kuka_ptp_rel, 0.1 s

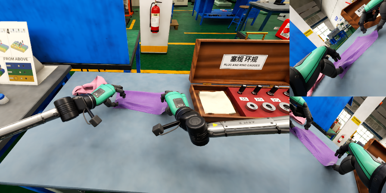R joints 97 45 -120 123 -8 -63 108, 522 -54 34, 53 14 -84, 81 22 55, 29, tips 15 25 124, 24 69 125, 6 69 125, -10 40 65, -22 40 57. L joints 43 67 -57 116 21 -16 45, 544 154 32, 46 -29 -84, -70 47 -54, 29, tips 15 -25 124, 24 -69 125, 7 -69 125, -10 -40 65, -21 -39 59. Torso joints 229. Base. Head 4 36. Camera 149 6 443, 72 6 -70, 7 -100 -1

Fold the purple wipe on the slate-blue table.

R: GRIP(29.1)
L: GRIP(28.2)
